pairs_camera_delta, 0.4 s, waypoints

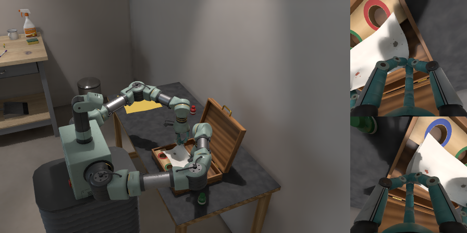R 120 266 1611, -3 83 56, -40 -53 75, 0, tips 0 -5 145, 8 2 145, -7 8 145. L 30 145 1784, -3 83 56, -39 -53 75, 0, tips 0 5 144, 8 -7 145, -8 -2 144. Base. Camera 1217, 3 -83 -56

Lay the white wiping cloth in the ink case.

R: position x=+44 y=+15 z=+44 rotation rx=+0.1 ry=+0.3 rz=-0.3 grip=-1 thumb thumb_x=+0 thumb_y=+8 thumb_z=-4 index index_x=-11 index_y=-4 index_z=-6 middle middle_x=+9 middle_y=-9 middle_z=-6 | L: position x=+50 y=+24 z=+32 rotation rx=+0.2 ry=+0.2 rz=-0.4 grip=-1 thumb thumb_x=+0 thumb_y=-7 thumb_z=-5 index index_x=-10 index_y=+9 index_z=-7 middle middle_x=+10 middle_y=+4 middle_z=-6 | base forward=+0 left=+0 turn_left=+0.0
